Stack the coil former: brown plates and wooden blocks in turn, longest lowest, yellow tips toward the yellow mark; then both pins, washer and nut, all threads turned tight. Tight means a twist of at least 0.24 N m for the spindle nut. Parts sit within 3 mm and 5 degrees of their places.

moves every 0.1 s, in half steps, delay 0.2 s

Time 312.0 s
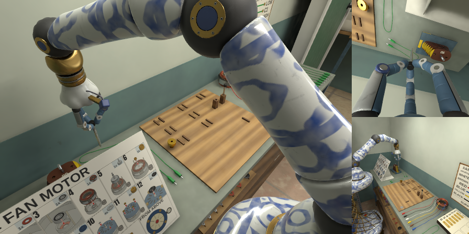C540 R436595353498599511412504452010t500487646i512506646m489506647e510519317

R452508462i487493493
R468510475
R484506487
hold
hold
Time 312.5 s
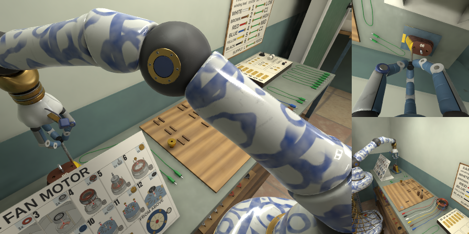C540 R421598341498599511412504452010t500487646i512507646m489506647e501528313

hold
R502508501496500500500
R503518504494500499500
R501522503496500500500
R499518502
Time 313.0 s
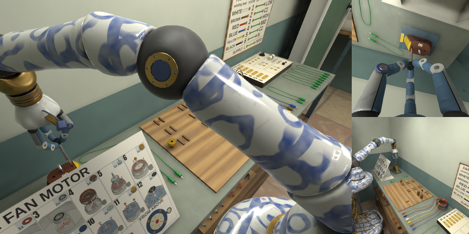C540 R422599341498600509412503452010t500487646i512507646m489506647e500529314

R502510501
hold
hold
hold
R500516500
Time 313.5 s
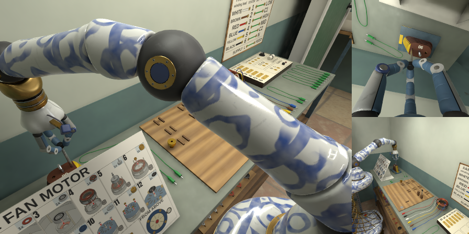C540 R422602342498600508412502452010t500487646i512507646m489506647e500530314

R500534500
R500544500
R500544500
R501544498
R500546500
